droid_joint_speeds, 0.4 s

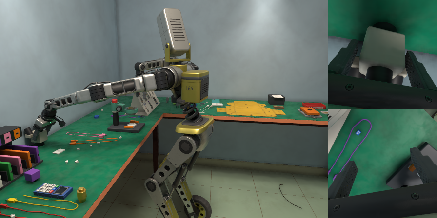R joints 102 42 -99 113 98 -86 5, 397 -143 180, 0 0 -100, -91 41 0, 86. L joints 79 45 -98 38 95 -44 6, 645 497 60, 49 10 -87, -21 98 0, 74. Torso joints 357. Base. Camera -544 1287 540, 45 -85 -26, -89 -46 -1

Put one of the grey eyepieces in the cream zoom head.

[0.00, 0.00, 0.00, 0.00, 0.00, 0.00, 0.00, 0.22, -0.01, 0.00, 0.00, -0.01, 0.00, 0.00, -0.01, 0.69, 0.000, 0.000, 0.000, 0.000]
